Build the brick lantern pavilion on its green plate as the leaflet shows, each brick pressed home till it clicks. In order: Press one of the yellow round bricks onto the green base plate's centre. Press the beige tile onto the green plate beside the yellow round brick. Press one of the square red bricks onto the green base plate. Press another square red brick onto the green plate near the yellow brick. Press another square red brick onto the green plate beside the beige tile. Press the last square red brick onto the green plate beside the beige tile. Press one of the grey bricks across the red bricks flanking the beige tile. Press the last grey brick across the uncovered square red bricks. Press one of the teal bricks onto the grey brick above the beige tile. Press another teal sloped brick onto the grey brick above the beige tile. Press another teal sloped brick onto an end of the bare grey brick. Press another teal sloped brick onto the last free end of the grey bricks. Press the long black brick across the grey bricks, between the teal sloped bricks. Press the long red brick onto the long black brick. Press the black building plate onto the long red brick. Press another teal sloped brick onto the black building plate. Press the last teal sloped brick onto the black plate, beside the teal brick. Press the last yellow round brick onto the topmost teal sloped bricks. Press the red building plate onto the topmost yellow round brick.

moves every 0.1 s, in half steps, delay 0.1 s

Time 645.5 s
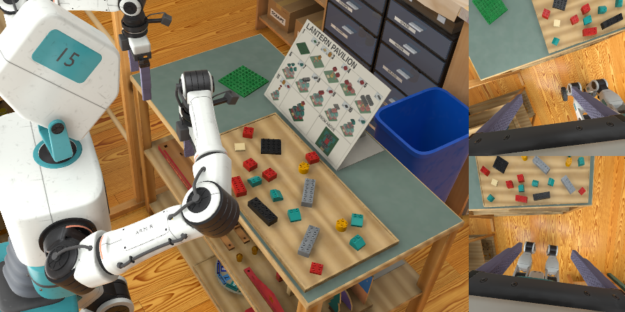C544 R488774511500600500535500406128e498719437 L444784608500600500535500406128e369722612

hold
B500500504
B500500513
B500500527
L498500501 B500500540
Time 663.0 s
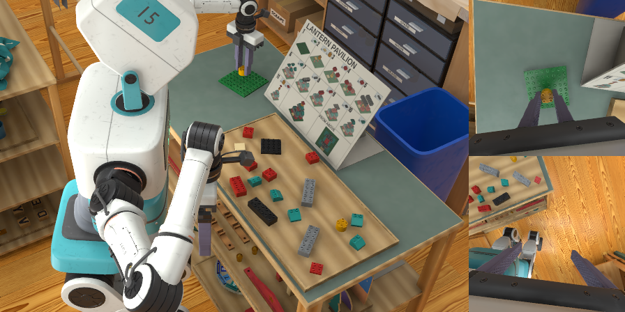C544 R494774470500600500502500400128e473737405 L520841699500600500573500431030e451760672

L500516500
L500512500500502500500
L502510499
hold
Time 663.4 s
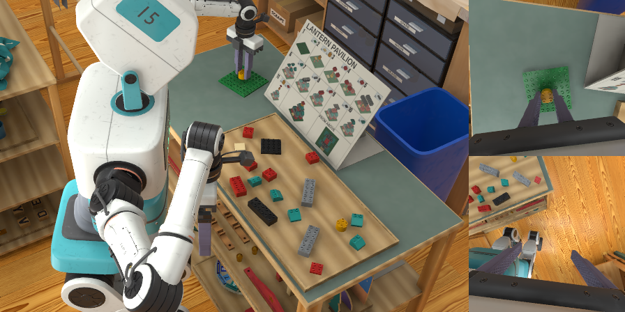C544 R494774470500600500502500400128e474737405 L520844699500600500572500431030e452760672

hold
Le500494500
hold
hold
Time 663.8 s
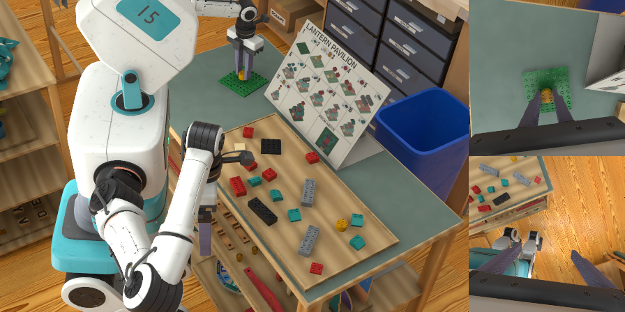C544 R494774470500600500502500400128e473737405 L520844699500600500572500431030e452760672

hold
hold
L502506499
L503512498
L503514498500502500500
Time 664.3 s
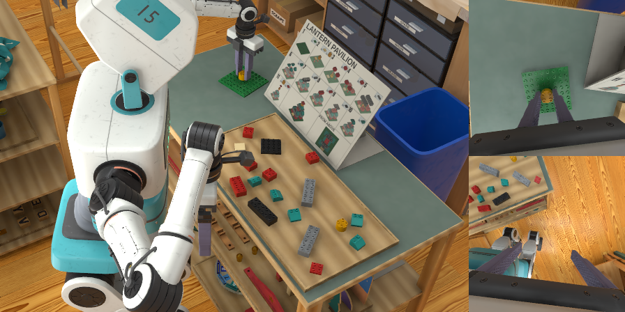C544 R494774470500600500502500400128e473737405 L520845699500600500572500431030e453760672

L502512499
hold
R500500500 L500506500
hold
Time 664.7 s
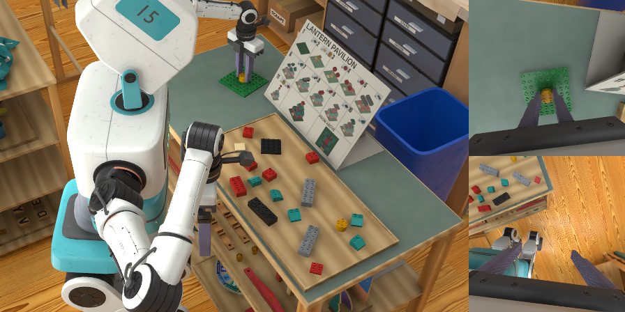C544 R494774470500600500502500400128e473737405 L521847699500600500572500430030e454760671

hold
L500514500
L500522500
L500522500
L500518500500500500500
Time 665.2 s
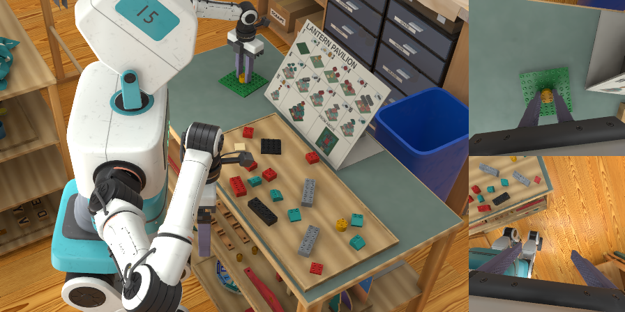C544 R494774470500600500502500400128e473737405 L521848699500600500572500430030e454760671

L500512500
L500504500
L500502500
hold
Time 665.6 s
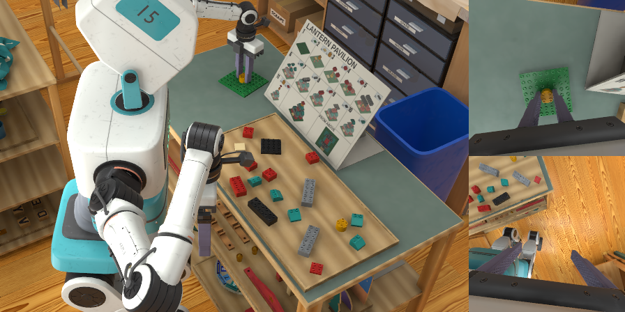C544 R494774470500600500502500400128e473737405 L521848699500600500572500430030e454760671

hold
L500502500500500500510
hold
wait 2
L500494500
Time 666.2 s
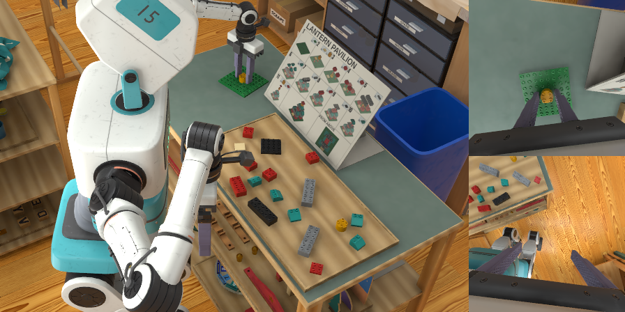C544 R494774470500600500502500400128e473737405 L521848699500600500572500430040e454760671

L500482500
L500462491500504500500
L499438478500510500500
L497436454500514500505
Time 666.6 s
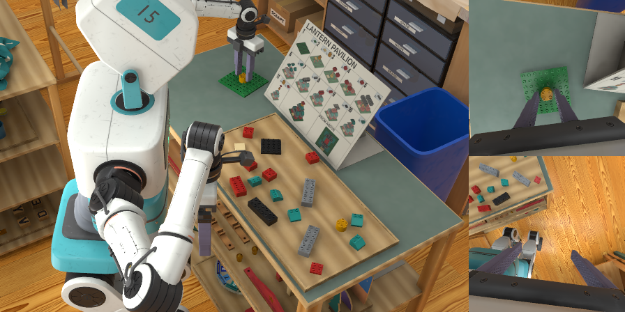C544 R494774470500600500502500400128e473737405 L521844698500600500571500429040e452760672

L497452426498518501500
L495470406498522501508
L494482400500522500500
L495490397498522501503
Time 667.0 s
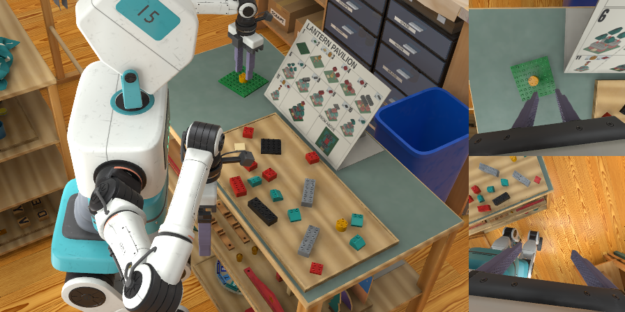C544 R494774470500600500502500400128e473737405 L520832683500600500560500420048e445760672

L495496397498522501500
L495500397498522501503
L495502397498522501500
L496502396498524501500
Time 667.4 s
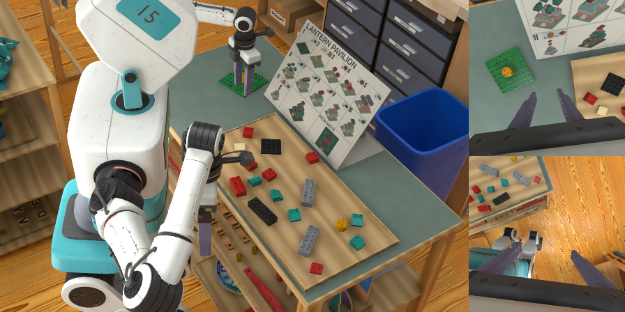C544 R494774470500600500502500400128e473737405 L519831661501600501546501411054e444760672

L496502396498524501500
L495502397498522501500
Re500502500 L495502397498522501500e547484494
L496506399498522501500e555478492
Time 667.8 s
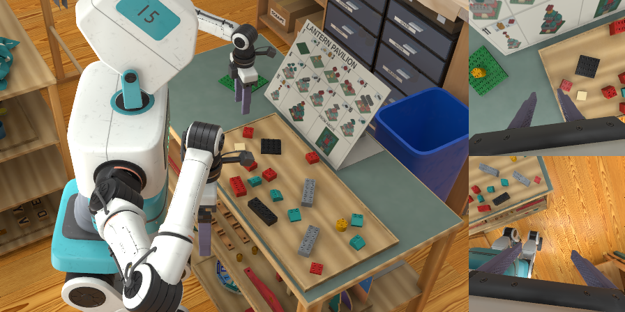C544 R494774470500600500502500400128e473737405 L518831638501600501530501405054e451759672

L497508401498522501500e564476487
L494518409497520502500
L496526429497516499500
L498528455497510499500
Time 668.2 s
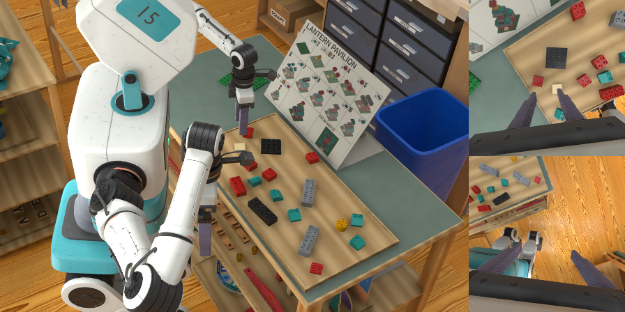C544 R494774470500600500502500400128e474737405 L517833616500600501514501401054e465754669

L498524480498506501500
L500518496
L500512500
L501508502
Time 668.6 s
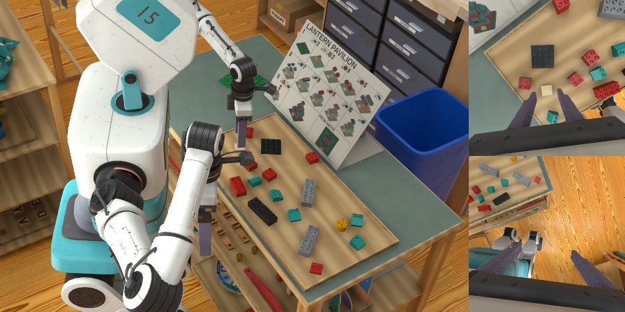C544 R494774470500600500502500400128e474737405 L516839610500600500509500400054e470754667

hold
hold
hold
L502516499500502500491
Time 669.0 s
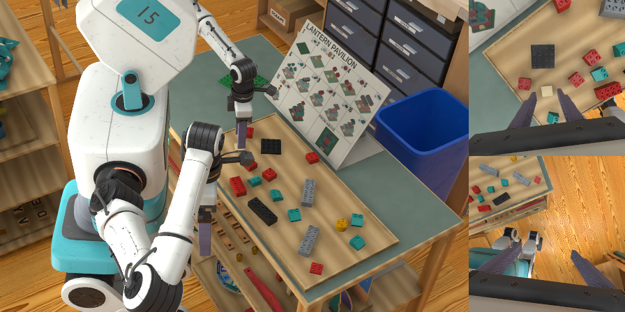C544 R494774470500600500502500400128e473737405 L517840611500600500509500400054e470755667

L503532501
L503532501
L502524499
L500514500499500498491
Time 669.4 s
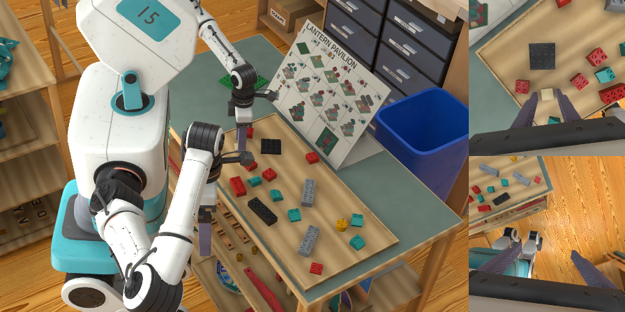C544 R494774470500600500502500400128e473737405 L517845611500600500508500400045e472756667

L500508500
hold
hold
L500500500500500500461
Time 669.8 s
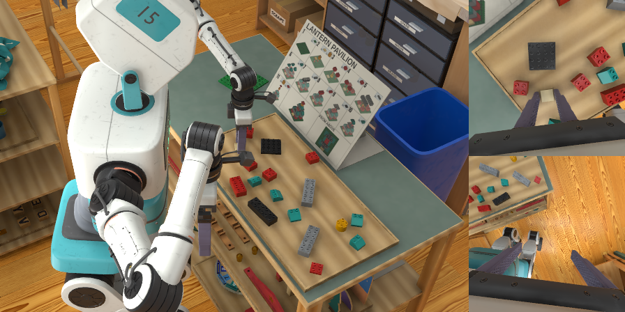C544 R494774470500600500502500400128e473737405 L517847611500600500508500400039e472757667

hold
hold
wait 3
L500486500
L499470503
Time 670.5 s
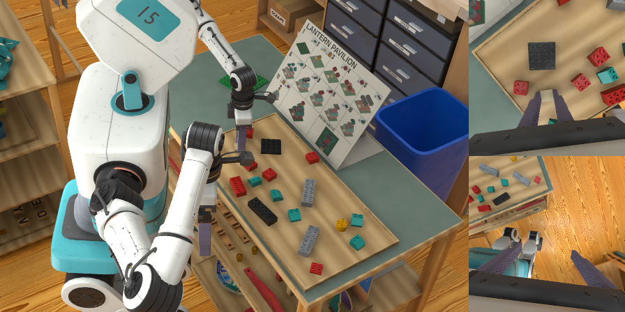C544 R494774470500600500502500400128e473737405 L517847611500600500508500400030e472757667

L498452517500494500500
L497440539501486502500
L496452566501480502500
L496472590500476500500
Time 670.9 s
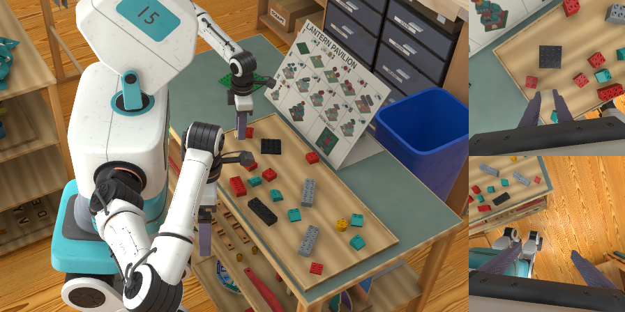C544 R494774470500600500502500400128e473737405 L517836617500600500515500401030e466756669

L495486601500474500500
L492494603503474501500
L494496602503474501500
L495500604503474501500
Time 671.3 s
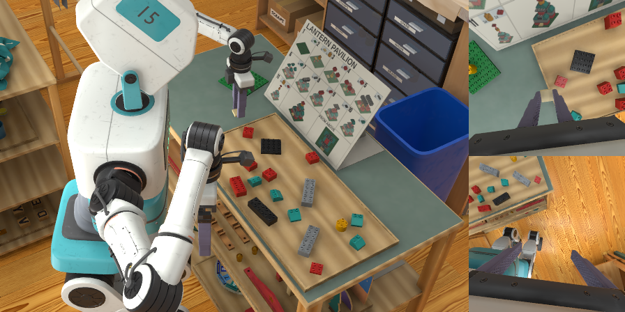C544 R494774470500600500502500400128e473737405 L515833639500600499534499406030e449760672

L495500604502474499500
L494502602502476499500
L494502602503476501500
L495504601503474501500
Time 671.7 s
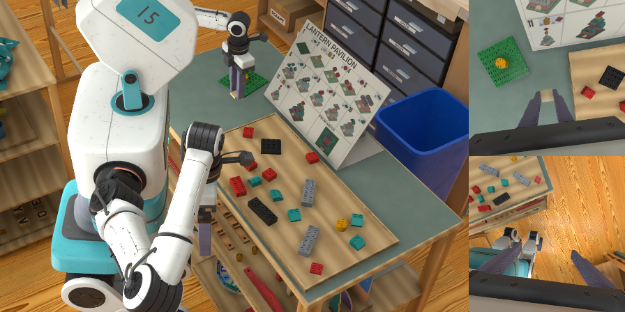C544 R494774470500600500502500400128e473737405 L514833662501600499551499414030e440762672

L495506601502474499500
L494510600502476499500
L494518584502478499500
L499524563503482501500
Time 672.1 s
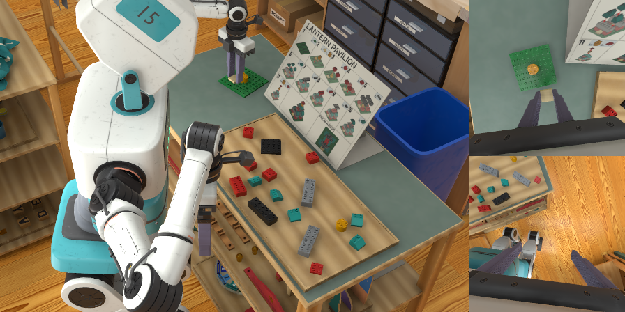C544 R494774470500600500502500400128e473737405 L513835684500600499567499426030e438762672

L499524535503490501500
L501522513502496499500
L501518502
L502514499500498500500
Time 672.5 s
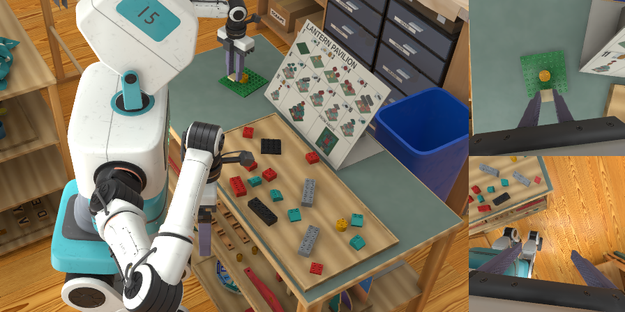C544 R494774470500600500502500400128e473737405 L512840690500600500572500430030e440762672

L502508499
L500504500
hold
hold
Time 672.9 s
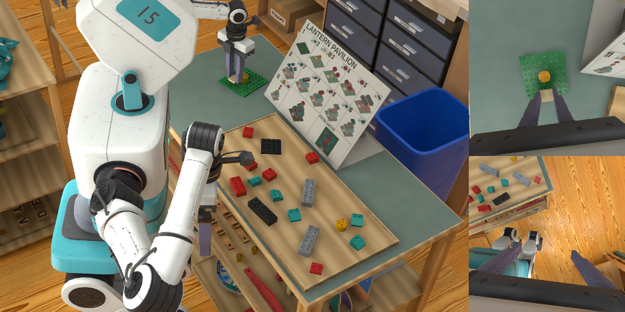C544 R494774470500600500502500400128e473737405 L513841690500600500572500431030e440762672

hold
L500516500
L500530500
L500528500
L500518500
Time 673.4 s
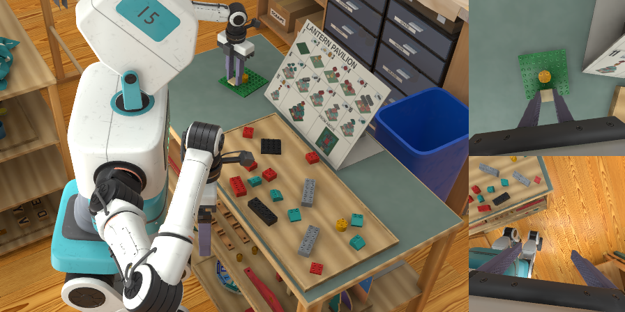C544 R494774470500600500502500400128e473737405 L512845690500600500572500431030e441762672

L500514500
L500510500
L502508499
hold
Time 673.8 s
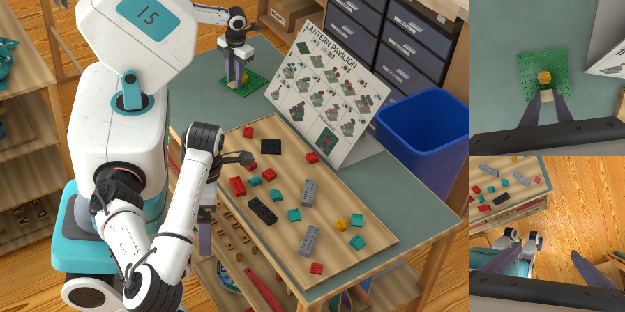C544 R494774470500600500502500400128e473737405 L512847690500600500572500431030e442762672

hold
L502504499
hold
L503502501
hold
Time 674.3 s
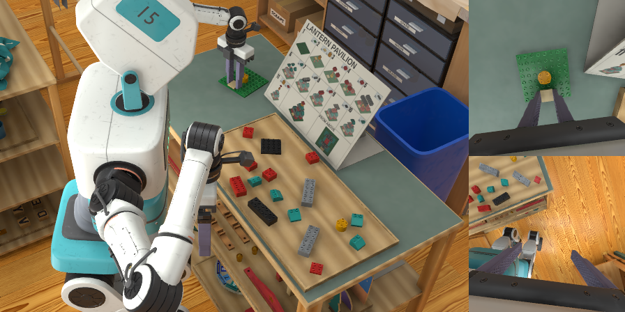C544 R494774470500600500502500400128e473737405 L513847690500600500572500431030e442762672

hold
L499502498
L499504498
L498506501
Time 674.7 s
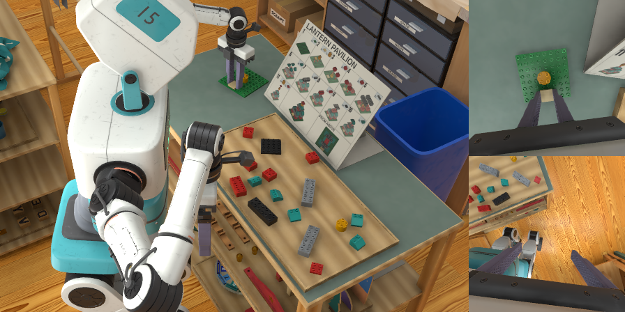C544 R494774470500600500502500400128e473737405 L513848690500600500572500431030e442762672

hold
hold
L500514500
L500520500
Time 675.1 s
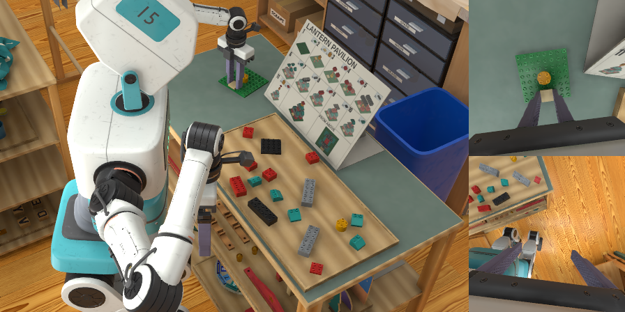C544 R494774470500600500502500400128e473737405 L513848690501600500572500431030e442762672

L500520500
hold
L498514501
L498506501
L498504501
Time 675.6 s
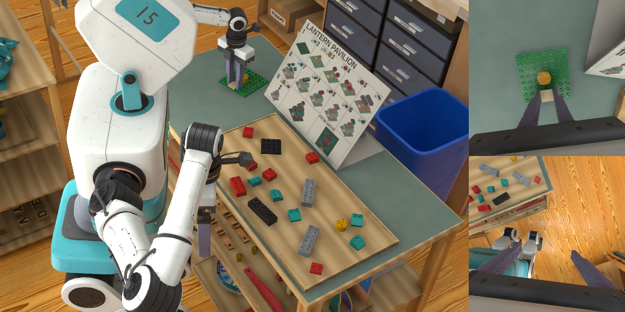C544 R494774470500600500502500400128e473737405 L513848690500600500572500431030e442762672

hold
L500504500
hold
L500504500500500500510
L500504500500500500509
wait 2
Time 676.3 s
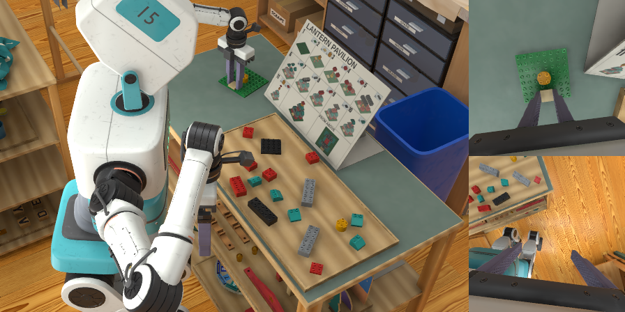C544 R494774470500600500502500400128e473737405 L513848690500600500572500431030e442762672

hold
hold
L498502501
L498494501
L497488499
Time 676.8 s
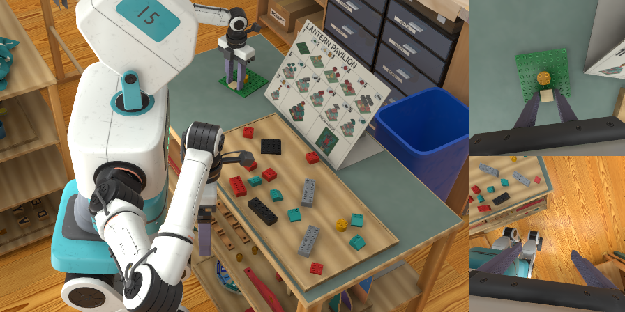C544 R494774470500600500502500400128e473737405 L513848690500600500572500431039e442762672

L499488498
L500494500
hold
hold
L502500499500500500473
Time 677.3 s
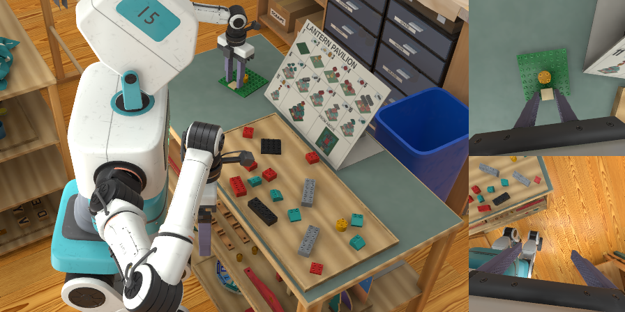C544 R494774470500600500502500400128e473737405 L512846690500600500572500431039e441762672

hold
L500500500
hold
hold
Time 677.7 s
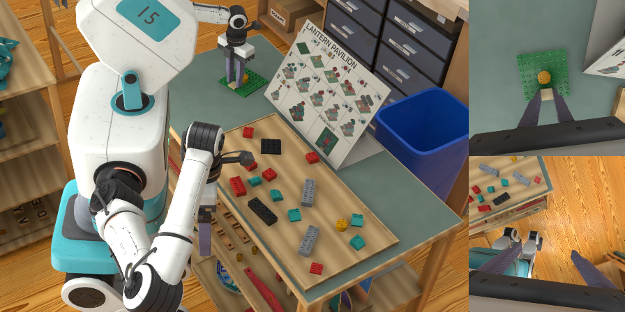C544 R494774470500600500502500400128e473737405 L513846690500600500572500431020e441762672

hold
L500502500
L500512500
L500522500
L500522500
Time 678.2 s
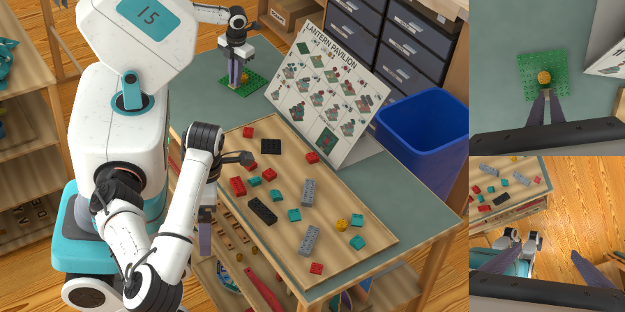C544 R494774470500600500502500400128e473737405 L513847690500600500572500431012e442762672

L500520500
L500510500
L500500500
L500498500
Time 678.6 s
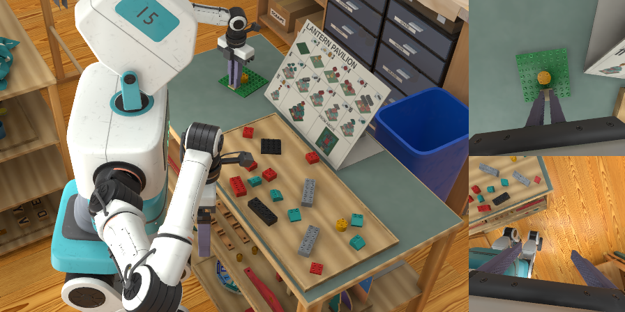C544 R494774470500600500502500400128e473737405 L513848690500600500572500431012e442761672

L500498500
hold
hold
L500488500
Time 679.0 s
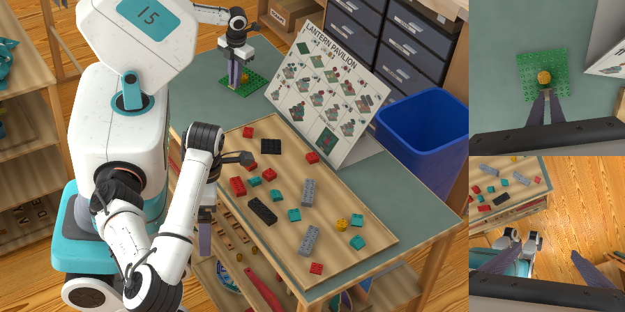C544 R494774470500600500502500400128e473737405 L513847690500600500572500431012e442762672

L501472497500500500506
L502450483
L503436464500502500513
L506444437500504500500
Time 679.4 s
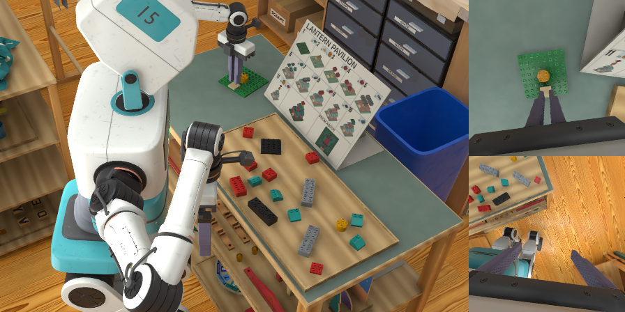C544 R494774470500600500502500400128e473737405 L513841688500600500572500431012e440761672

L511462413500504500516
L511478402498504501500
L512488399498504501508
L513496396498504501500
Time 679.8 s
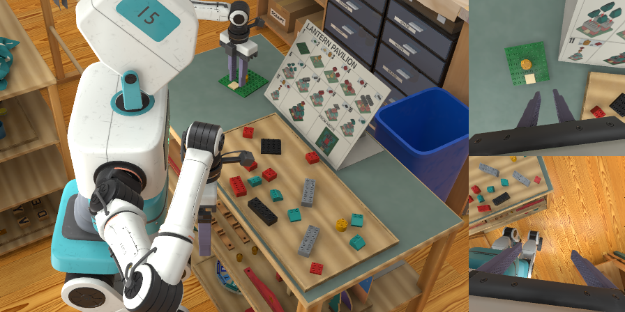C544 R494774470500600500502500400128e474737405 L515832671501600501570500429032e439761672

L513498396498504501507
L512500399498504501500
L512500399498504501507
L513500396
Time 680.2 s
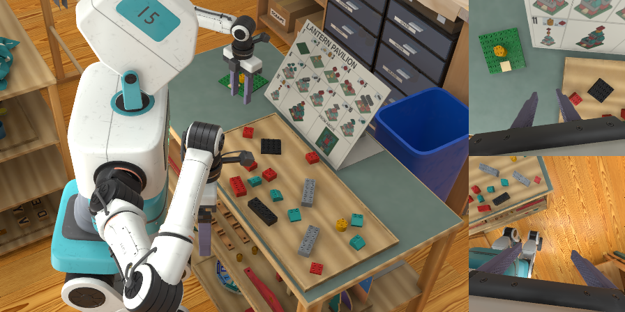C544 R494774470500600500502500400128e474737405 L517831648500600501568501427047e446760672

Re501500502 L513500396497504499500e562486492
L511502397
L512500399500504500500
L512504399498504501500
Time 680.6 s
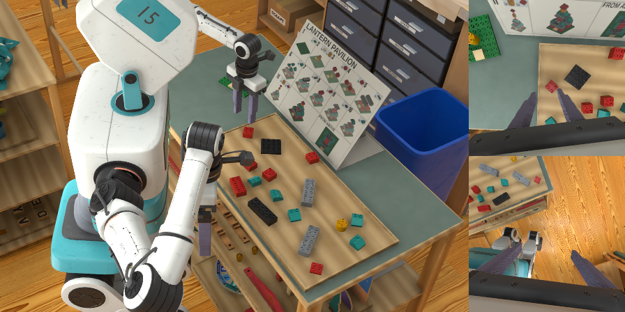C544 R494774470500600500502500400128e474737405 L520831625501600501566500425054e460758670

L514504398497504499500
L512508399497504499500
L512512404498504501500e585488454
L510520421500504500500
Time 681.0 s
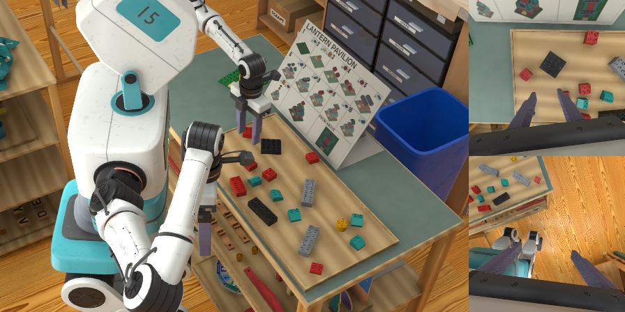C544 R494774470500600500502500400128e474737405 L523832603500600501564500423054e479756663

L508526440
L503526469497502499500
L502522492
L501516502
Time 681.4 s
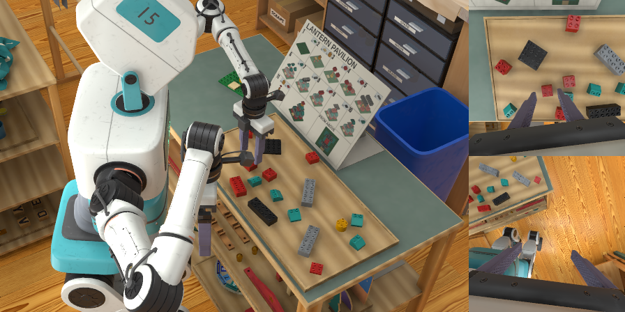C544 R494774470500600500502500400128e474737405 L524837590500600501562501422054e491756655

L500510500
hold
L500502500
hold
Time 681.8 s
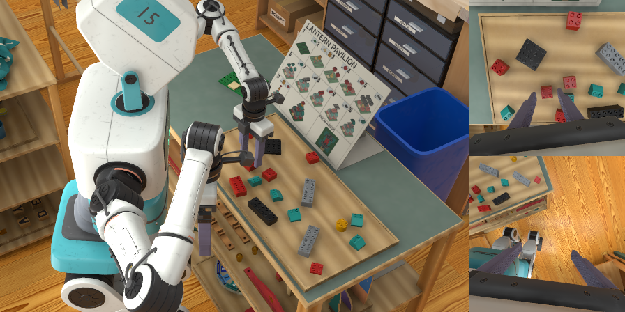C544 R494774470500600500502500400128e474738405 L524840590500600500562500422054e491757656

hold
hold
L500514500500502500491
L500526500
L500526500
